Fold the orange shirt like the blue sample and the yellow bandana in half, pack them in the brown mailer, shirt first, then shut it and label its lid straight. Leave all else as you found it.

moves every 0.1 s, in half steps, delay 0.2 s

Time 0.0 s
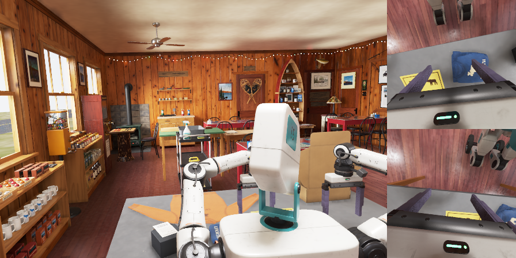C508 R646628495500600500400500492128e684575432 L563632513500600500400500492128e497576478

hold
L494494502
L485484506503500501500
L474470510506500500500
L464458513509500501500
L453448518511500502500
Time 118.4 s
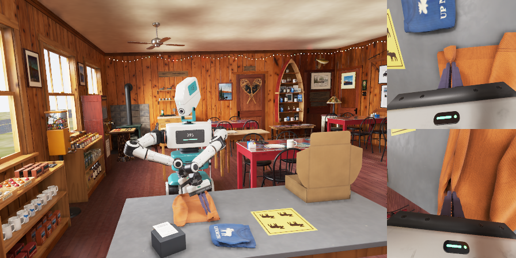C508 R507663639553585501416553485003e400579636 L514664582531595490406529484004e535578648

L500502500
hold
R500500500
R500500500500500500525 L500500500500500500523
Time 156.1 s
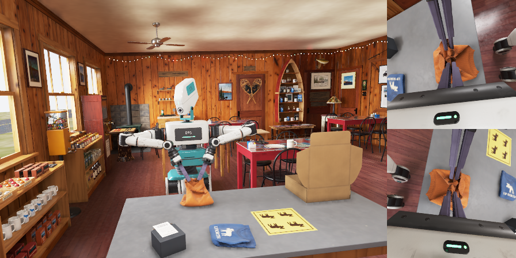C508 R488638646548586482513473405007e382570672 L502638648458586470487527595005e598564698

R497524527489500498500 L499526526489500500500
R497526525489500500500 L498526524489500500500
R498526522489500500500 L498528524489500498500
R498528522491500499500 L498528522490500497500
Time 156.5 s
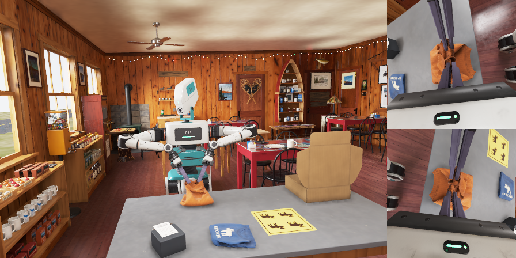C508 R487644652549583475512464407007e380574673 L502644654459583463487535593005e599568699

R496530523490500497500 L498528522491500499500
R497530520489500498500 L497528520489502500500
R497530520489500500500 L497530520489500498500
R497530520491500499500e503528503 L497530520490500497500e496534500
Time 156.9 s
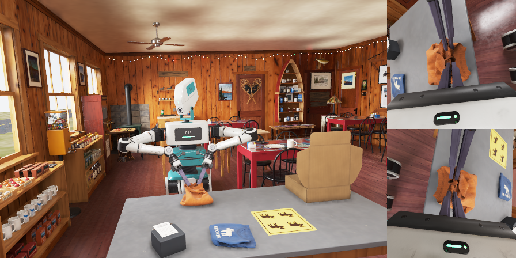C508 R487650657550580468512457410007e379580674 L502650659460581456488543590005e600575700

R499530520490500497500 L496530519491500499500e498532501
R497526516491500499500 L497528516491500499500e497536503
R499524513493500498500 L497524514491500499500e497534503
R499518509496500500500 L499518509
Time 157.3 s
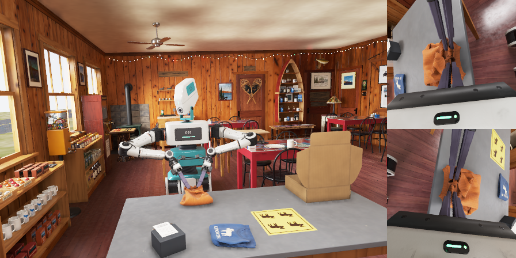C508 R486657661551577462511450414007e380587675 L501657663461578451489549586005e600583700

R498514507496500500500 L498512507496500500500
L501506504
L501502502
hold
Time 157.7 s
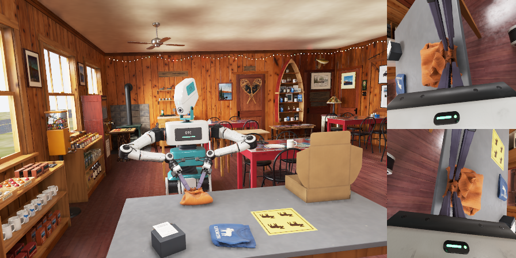C508 R486661663551575459511447416007e380593676 L501661665461576447489553584005e599589701

hold
hold
hold
R499500498 L499500498
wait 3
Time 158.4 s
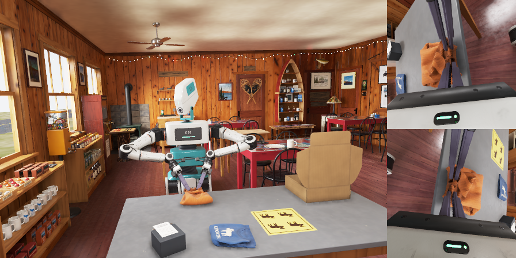C508 R486661663551575459511447416007e380593676 L501661665461575447489553584005e599589701

R500500500500500500521 L500500500500500500522
hold
hold
hold
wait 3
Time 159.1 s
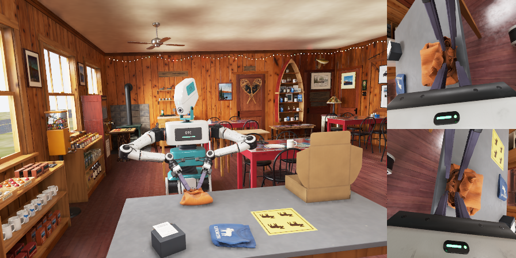C508 R486661663551575459511447416028e380593676 L501661665461576447489553584027e599589701

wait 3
R498500505504500500500 L500500506504500500500
R496500512510500503500 L501500513511500500500
R494500519516500503500 L501498519516500503500
R494496524520500503500 L503496525520500503500
